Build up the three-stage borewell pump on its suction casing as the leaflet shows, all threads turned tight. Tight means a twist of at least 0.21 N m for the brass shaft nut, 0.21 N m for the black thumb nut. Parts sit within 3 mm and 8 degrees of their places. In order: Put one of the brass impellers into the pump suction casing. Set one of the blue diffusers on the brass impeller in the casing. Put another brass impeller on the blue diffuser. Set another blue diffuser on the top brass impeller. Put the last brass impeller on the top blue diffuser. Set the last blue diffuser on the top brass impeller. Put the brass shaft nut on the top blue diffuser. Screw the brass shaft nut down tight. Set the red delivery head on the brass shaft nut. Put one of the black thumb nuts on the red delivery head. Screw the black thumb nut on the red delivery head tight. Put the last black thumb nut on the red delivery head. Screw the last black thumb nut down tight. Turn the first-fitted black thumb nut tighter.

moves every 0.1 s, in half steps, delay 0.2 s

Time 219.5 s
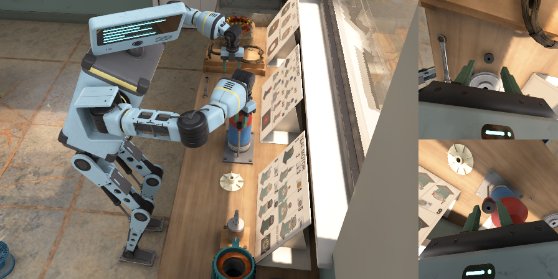C543 R530789584500600500436500577036e486740522 L527822722500600500599500489059e457755753

R501500498500618500500
R501500498499618502500e496486498
R501500498499618502500
R501500498499618502500
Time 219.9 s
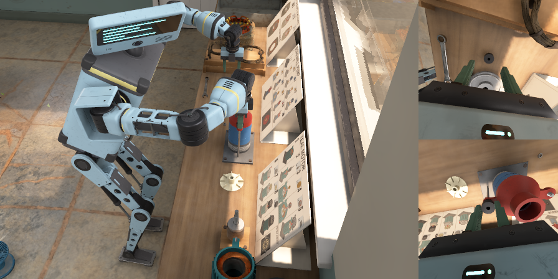C543 R530789584500600500517500599029e485738522 L527822722500600500599500489059e457755753

R501500498497618501500
R501500498497620501500e498486504
R501500498499620502500
R501500498499618502500
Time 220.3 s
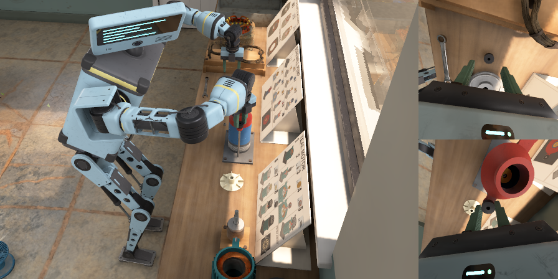C543 R530789584500600500587500549029e485736522 L527822722500600500599500489059e457755753

R501500498497618501500e497482503
R501500498497618501500
R501500498499618502500
R501500498500618500500
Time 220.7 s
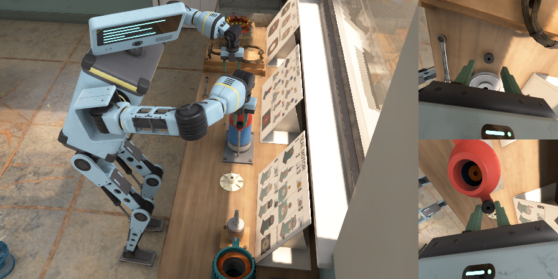C543 R530789584500600500593500464029e485732522 L527822722500600500599500489059e457755753

R501500498500618500500e497480503
R501500498499618502500
R501500498499618502500
R501500498499620502500e495478507
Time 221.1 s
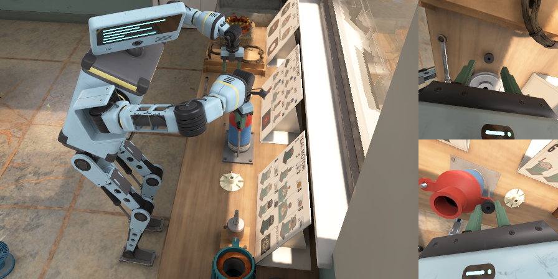C543 R530789584501600500532500405029e484729523 L527822722500600500599500489059e457755753

R501500498499620502500
R501500498499618502500
R501500498497618501500
R501500498497618501500
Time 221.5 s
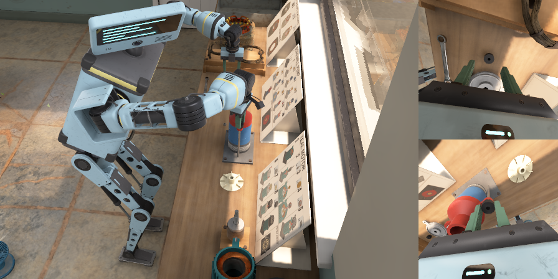C543 R530789584500600500446500416028e483725524 L527822722500600500599500489059e457755753

R501500498497618501500
R499500497497618501500e492470514
R499500497499610502500
R499500497499570502500
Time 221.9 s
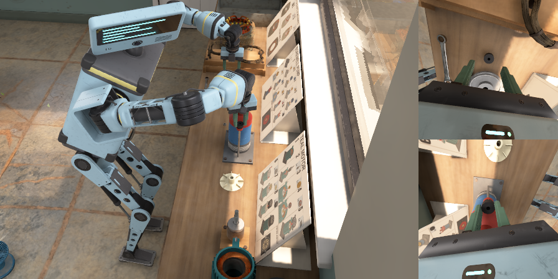C543 R530789584500600500401500488028e482721526 L527822722500600500599500489059e457755753

hold
hold
hold
R501500498498450499510
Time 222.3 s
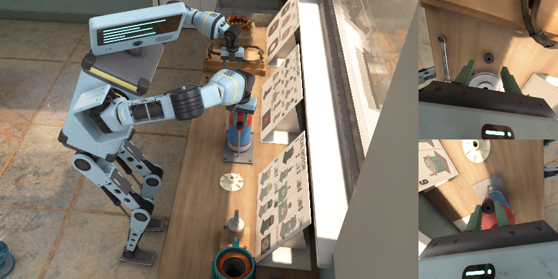C543 R530789584501600500405501530028e481717527 L527822722500600500599500489059e457755753

R501500498498402499507
R498500499500382500500
R500500500500382500500
R500500500500382500500
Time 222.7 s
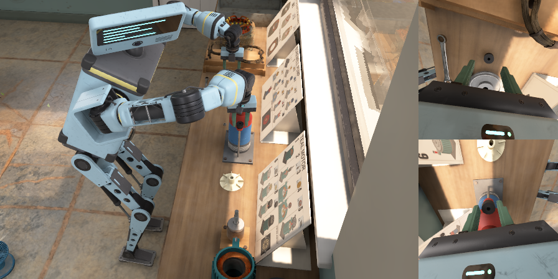C543 R530789584501600499401501484035e482720526 L527822722500600500599500489059e457755753

R499500502500382500500
R499500502500382500500e502514494
R500500500501382498500
R500500500501382498500
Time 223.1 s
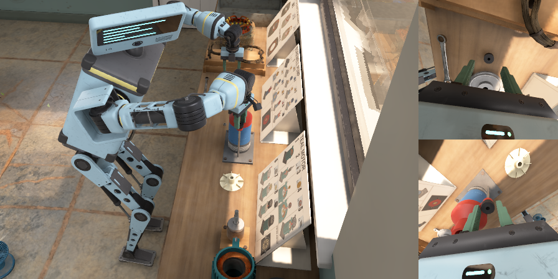C543 R530789584500600499450499413035e483725524 L527822722500600500599500489059e457755753

R500502500500382500500
R500500500500382500500
R500500500500382500500
R500500500501382498500e502510496
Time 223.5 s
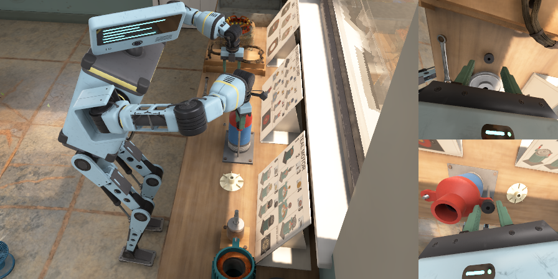C543 R530789584500600499535499406035e484729523 L527822722500600500599500489059e457755753

R500500500501382498500
R500498500500382500500
R500500500500382500500
R500500500500382500500
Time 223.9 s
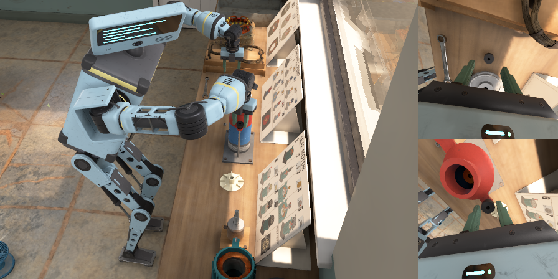C543 R530789584501600499595499468035e484732522 L527822722500600500599500489059e457756753

R500502500500382500500e501510498
R502500501501382498500
R500500500500382500500
R498502499500382500500
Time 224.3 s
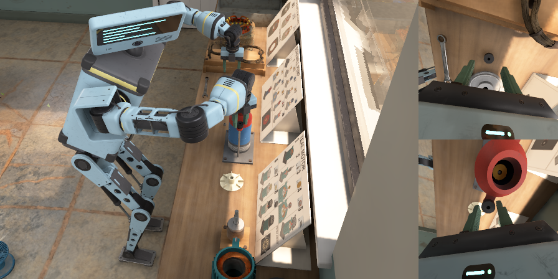C543 R530789584500600499585500553035e485735522 L527822722500600500599500489059e457755753

R502498501501382498500
R500500500500382500500e499504497
R500500500500382500500
R500500500500382500500
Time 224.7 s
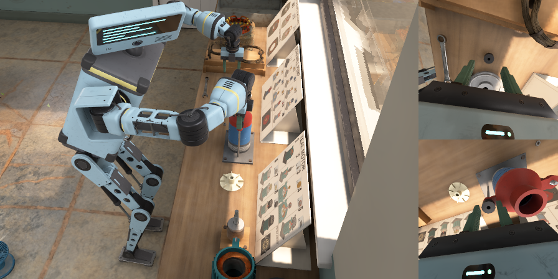C543 R530789584501600500513500599035e485738522 L527822722500600500599500489059e457755753

R500500500500390500500
R500500500501432498500
R500500500500476500500
hold
